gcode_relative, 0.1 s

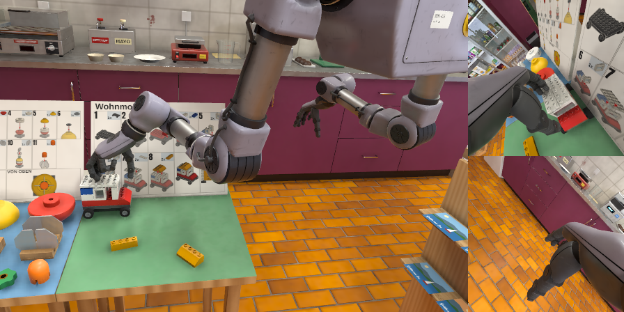R 491 -317 148, 0 0 -100, 100 0 0, 96, tips 15 -12 123, 26 105 124, 5 106 125, -16 106 122, -40 102 103. L 467 413 122, 0 0 -100, -36 -93 0, 70, tips 15 -4 125, 24 -89 126, 5 -89 125, -11 -40 66, -27 -38 60. Base. Camera -393 585 597, 76 -49 -43, -52 -85 7

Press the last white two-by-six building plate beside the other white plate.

T2 G91 G1 X0.0 Y-0.8 Z-2.1 A-0.1 B0.1 C0.2 S69.9
